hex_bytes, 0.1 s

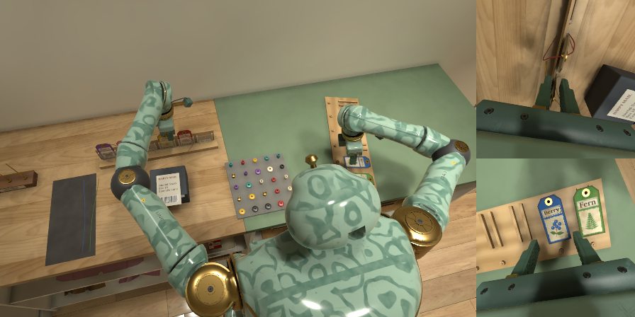R 431 895 551, 31 95 -3, -6 -1 -100, 59. L -220 860 599, 0 100 1, 23 1 -97, 15. Base. Camera 964, 2 86 51, 100 -2 0

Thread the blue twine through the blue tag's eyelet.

8008008008008008007778037FF7BA800800800DCE800800800
